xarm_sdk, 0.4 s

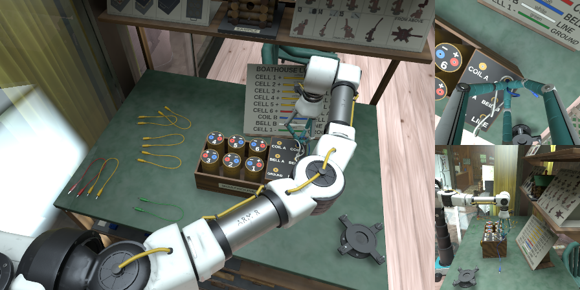R 621 -526 194, 0 0 -100, 0 -100 0, 0, tips 0 -6 197, 6 3 197, -6 3 198. Base. Camera -65 -389 992, 60 14 -78, 19 -98 -3
arm.set_servo_cartesian([620.5, -525.6, 194.1, 179.9, -0.3, -0.2])
arm.set_gripper_position(2)
arm.move_thumb(0.0, -6.4, 197.3)
arm.move_index(5.7, 3.2, 197.4)
arm.move_middle(-6.2, 3.1, 198.1)
base.move(0.0, 0.0, 0.0)

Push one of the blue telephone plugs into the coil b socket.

arm.set_servo_cartesian([621.0, -527.9, 197.1, 179.9, 0.2, -0.2])
arm.set_gripper_position(88)
arm.move_thumb(0.0, -17.5, 199.4)
arm.move_index(14.9, 8.6, 199.6)
arm.move_middle(-14.4, 8.6, 199.1)
base.move(0.1, 0.1, 0.0)
